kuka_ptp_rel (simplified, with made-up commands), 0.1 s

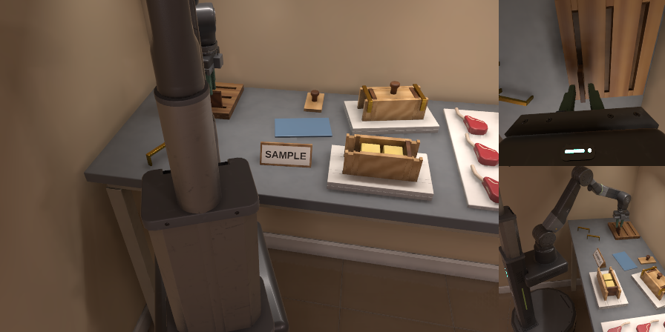R joints 1 45 67 0 68 -67, 646 -73 89, 0 0 -100, 92 -40 0, 24. Torso joints 457. Base. Camera -524 -8 704, 77 -12 -63, -18 -98 -4

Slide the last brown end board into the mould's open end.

PTP_REL {A1 0.04, A2 0.17, A3 0.08, A4 0.00, A5 -0.25, A6 -0.05}
